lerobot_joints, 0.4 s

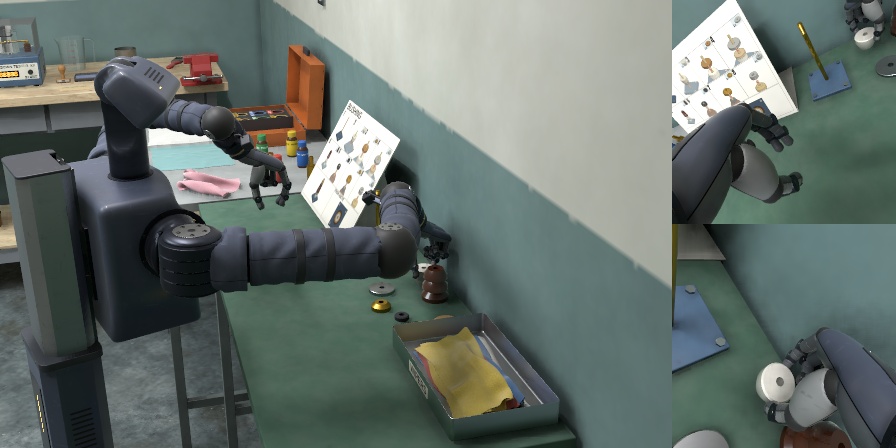R joints 88 25 -93 81 59 -61 53, 665 -62 35, 0 0 -100, 98 22 0, 28, tips 15 17 124, 15 76 126, 6 44 69, -10 40 61, -21 40 55. L joints 117 64 -98 138 76 -80 77, 423 198 163, 0 -5 -100, -100 0 0, 33, tips 16 -22 125, 24 -71 126, 6 -71 126, -10 -40 66, -22 -39 59. Torso joints 615. Base. Camera -378 -1454 843, 47 80 -37, 86 -51 -2
{"right_j1.pos": 87.5, "right_j2.pos": 24.9, "right_j3.pos": -92.5, "right_j4.pos": 81.2, "right_j5.pos": 59.5, "right_j6.pos": -60.8, "right_j7.pos": 52.5, "right_grip.pos": 29, "right_thumb_x.pos": 14.7, "right_thumb_y.pos": 17.2, "right_thumb_z.pos": 124.3, "right_index_x.pos": 14.8, "right_index_y.pos": 76.3, "right_index_z.pos": 125.6, "right_middle_x.pos": 6.2, "right_middle_y.pos": 43.6, "right_middle_z.pos": 68.8, "right_ring_x.pos": -10.0, "right_ring_y.pos": 40.1, "right_ring_z.pos": 61.5, "right_little_x.pos": -20.8, "right_little_y.pos": 40.0, "right_little_z.pos": 55.2, "left_j1.pos": 117.5, "left_j2.pos": 64.3, "left_j3.pos": -98.0, "left_j4.pos": 138.5, "left_j5.pos": 75.5, "left_j6.pos": -80.3, "left_j7.pos": 77.2, "left_grip.pos": 35, "left_thumb_x.pos": 15.5, "left_thumb_y.pos": -22.4, "left_thumb_z.pos": 124.6, "left_index_x.pos": 23.5, "left_index_y.pos": -70.7, "left_index_z.pos": 125.6, "left_middle_x.pos": 6.3, "left_middle_y.pos": -70.8, "left_middle_z.pos": 125.5, "left_ring_x.pos": -9.8, "left_ring_y.pos": -40.0, "left_ring_z.pos": 65.9, "left_little_x.pos": -21.6, "left_little_y.pos": -39.0, "left_little_z.pos": 59.4, "t1.pos": 615.5, "forward.pos": 0.0, "left.pos": 0.0, "turn_left.pos": 0.0}

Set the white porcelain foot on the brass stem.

{"right_j1.pos": 88.6, "right_j2.pos": 25.0, "right_j3.pos": -91.7, "right_j4.pos": 81.5, "right_j5.pos": 60.6, "right_j6.pos": -62.1, "right_j7.pos": 51.8, "right_grip.pos": 13, "right_thumb_x.pos": 15.1, "right_thumb_y.pos": 26.8, "right_thumb_z.pos": 123.2, "right_index_x.pos": 15.9, "right_index_y.pos": 65.4, "right_index_z.pos": 124.3, "right_middle_x.pos": 6.2, "right_middle_y.pos": 43.6, "right_middle_z.pos": 65.4, "right_ring_x.pos": -10.0, "right_ring_y.pos": 40.5, "right_ring_z.pos": 57.9, "right_little_x.pos": -21.1, "right_little_y.pos": 40.3, "right_little_z.pos": 52.9, "left_j1.pos": 117.5, "left_j2.pos": 64.4, "left_j3.pos": -97.9, "left_j4.pos": 138.5, "left_j5.pos": 75.5, "left_j6.pos": -80.3, "left_j7.pos": 77.2, "left_grip.pos": 35, "left_thumb_x.pos": 15.4, "left_thumb_y.pos": -22.1, "left_thumb_z.pos": 124.6, "left_index_x.pos": 23.9, "left_index_y.pos": -71.2, "left_index_z.pos": 125.6, "left_middle_x.pos": 6.3, "left_middle_y.pos": -70.8, "left_middle_z.pos": 125.5, "left_ring_x.pos": -9.9, "left_ring_y.pos": -40.5, "left_ring_z.pos": 65.7, "left_little_x.pos": -21.2, "left_little_y.pos": -39.2, "left_little_z.pos": 59.1, "t1.pos": 615.5, "forward.pos": 0.0, "left.pos": 0.0, "turn_left.pos": 0.0}
